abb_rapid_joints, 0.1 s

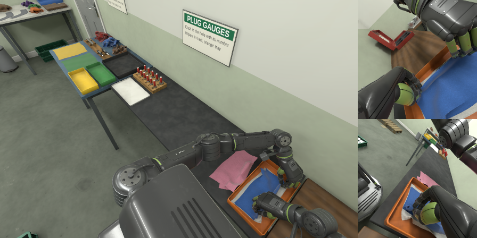R joints 73 47 -81 112 97 -59 -31, 391 -81 39, -1 0 -100, -1 100 0, 0, tips 16 44 122, 21 57 125, 4 55 124, -12 52 121, -28 54 109. L joints 75 -1 -65 38 98 -75 -67, 571 -75 39, 0 -7 -100, 14 99 -7, 0, tips 16 -46 121, 22 -58 125, 4 -56 124, -13 -55 122, -27 -56 109. Torso joints 337. Base. Camera 48 -13 794, 40 52 -75, 78 -63 -1
T_ROB_R: MoveAbsJ [73.4,47.2,-80.8,112.5,96.9,-59.0,-31.4], vmax, fine, tool0;
T_ROB_R: g_MoveTo 0.0;
T_ROB_R: Set_thumb [16.1,44.0,121.8];
T_ROB_R: Set_index [20.9,56.8,125.0];
T_ROB_R: Set_middle [3.8,55.5,124.0];
T_ROB_R: Set_ring [-12.4,52.0,121.4];
T_ROB_R: Set_little [-27.8,54.2,109.3];
T_ROB_L: MoveAbsJ [75.2,-1.0,-65.0,38.3,98.2,-74.7,-67.3], vmax, fine, tool0;
T_ROB_L: g_MoveTo 0.0;
T_ROB_L: Set_thumb [15.7,-46.0,120.9];
T_ROB_L: Set_index [21.6,-58.2,125.0];
T_ROB_L: Set_middle [3.7,-56.3,123.6];
T_ROB_L: Set_ring [-12.6,-54.6,121.6];
T_ROB_L: Set_little [-27.2,-56.3,109.1];
Set_torso [337.0];
Set_base [0.0,0.0,0.0];

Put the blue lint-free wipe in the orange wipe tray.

T_ROB_R: MoveAbsJ [73.2,47.7,-80.7,112.3,97.3,-59.1,-32.2], vmax, fine, tool0;
T_ROB_R: Set_thumb [16.8,52.9,118.6];
T_ROB_R: Set_index [20.4,48.5,121.8];
T_ROB_R: Set_middle [4.1,54.6,123.1];
T_ROB_R: Set_ring [-12.4,52.4,121.4];
T_ROB_R: Set_little [-27.8,54.1,109.3];
T_ROB_L: MoveAbsJ [74.9,-1.1,-65.2,39.1,97.4,-73.2,-64.9], vmax, fine, tool0;
T_ROB_L: Set_thumb [16.3,-52.7,118.1];
T_ROB_L: Set_index [20.1,-51.9,122.3];
T_ROB_L: Set_middle [4.6,-55.6,124.1];
T_ROB_L: Set_ring [-12.6,-54.5,121.6];
T_ROB_L: Set_little [-27.0,-56.3,109.1];
Set_base [0.0,0.1,0.0];
